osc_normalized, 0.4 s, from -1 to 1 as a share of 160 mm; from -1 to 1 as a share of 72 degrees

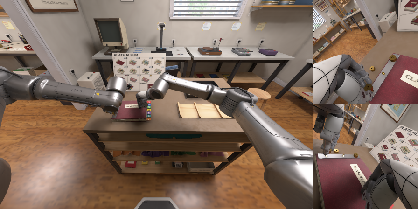R 635 108 43, 0 19 -98, 76 63 12, 0, tips 22 48 87, 18 53 135, 7 47 80, -11 44 72. L 572 261 66, 1 -2 -100, -38 -92 1, 13, tips 16 -35 134, 26 -64 135, 7 -64 135, -11 -47 60. Base. Head 0 42. Camera 139 1 516, 74 0 -67, 0 -100 0

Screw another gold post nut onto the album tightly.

[-0.002, -0.002, 0.002, 0.000, 0.000, 0.000, 1.00, 0.000, 0.000, 0.000, 0.000, 0.000, 0.000, 0.000, 0.000, 0.000, 0.000, 0.000, 0.000, -0.002, -0.010, 0.001, 0.001, 0.000, 0.030, 1.00, 0.000, 0.000, 0.000, 0.000, 0.000, 0.000, 0.000, 0.000, 0.000, 0.000, 0.000, 0.000, 0.000, 0.000, 0.000, 0.000, 0.000]
